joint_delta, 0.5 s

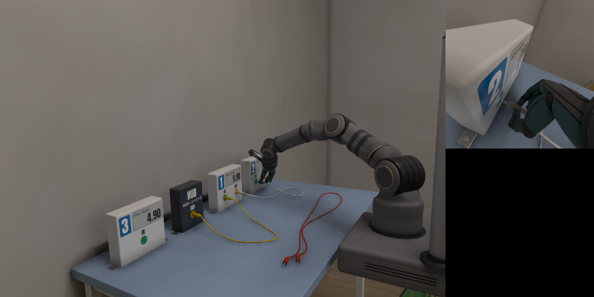R joints 36 60 30 60 116 -51 -62, 636 -268 38, 42 12 -90, -10 -98 -17, 2, tips 15 27 91, 15 47 92, 6 37 56. Torso joints 538. Base. Camera -88 1081 489, 56 -81 -18, -83 -56 -5

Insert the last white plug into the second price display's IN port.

R478537504431505476477498t500508497i501492496m500500500
